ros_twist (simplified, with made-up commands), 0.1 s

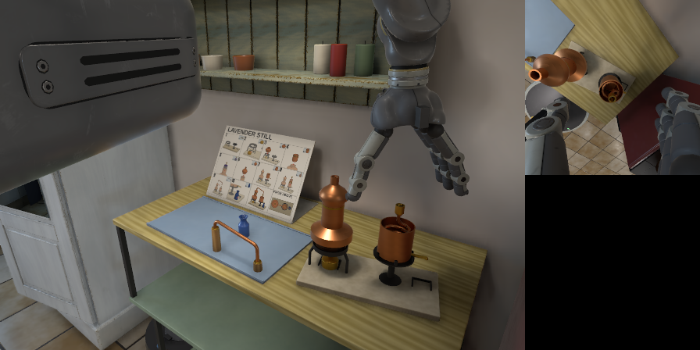R 544 -260 226, 3 -7 -100, 39 -92 8, 152, tips 0 -88 178, 30 91 177, 0 89 179, -30 92 177. Base. Camera -84 -228 484, 87 33 -38, 34 -94 -2

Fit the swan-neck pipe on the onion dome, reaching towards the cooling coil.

twist: {linear: {x: 0.000, y: 0.000, z: 0.009}, angular: {x: 0.00, y: 0.00, z: 0.00}}
gripper: {position: 0.152}
thumb: {thumb_x: 0.000, thumb_y: 0.025, thumb_z: 0.004}
index: {index_x: 0.000, index_y: -0.022, index_z: 0.007}
middle: {middle_x: 0.000, middle_y: -0.020, middle_z: -0.002}
ring: {ring_x: 0.000, ring_y: -0.027, ring_z: 0.004}
cmd_vel: {linear: {x: 0.000, y: 0.000}, angular: {z: 0.00}}
